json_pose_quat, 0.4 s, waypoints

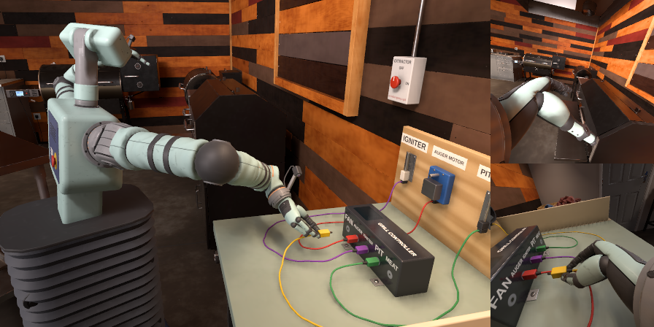R 455 -562 58, 57 -56 -60, -73 -69 -5, 2, tips 13 30 104, 13 51 105, 6 37 55. L 391 456 433, 86 6 -51, -4 -98 -18, 81, tips 13 10 103, 18 -89 104, 3 -89 105. Base. Camera -114 -1074 527, 53 77 -35, 83 -56 -1
{"right": {"position": [0.455, -0.562, 0.058], "rotation": [0.158, 0.816, -0.364, 0.421], "gripper": 0.002, "thumb": [0.013, 0.030, 0.104], "index": [0.013, 0.051, 0.105], "middle": [0.006, 0.037, 0.055]}, "left": {"position": [0.391, 0.456, 0.433], "rotation": [0.069, -0.865, 0.063, -0.492], "gripper": 0.081, "thumb": [0.013, 0.010, 0.103], "index": [0.018, -0.089, 0.104], "middle": [0.003, -0.089, 0.105]}, "base": [0.000, 0.000, 0.000]}

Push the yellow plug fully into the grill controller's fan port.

{"right": {"position": [0.505, -0.555, 0.046], "rotation": [0.158, 0.817, -0.355, 0.425], "gripper": 0.000, "thumb": [0.014, 0.042, 0.100], "index": [0.015, 0.039, 0.101], "middle": [0.006, 0.038, 0.053]}, "left": {"position": [0.391, 0.457, 0.433]}}
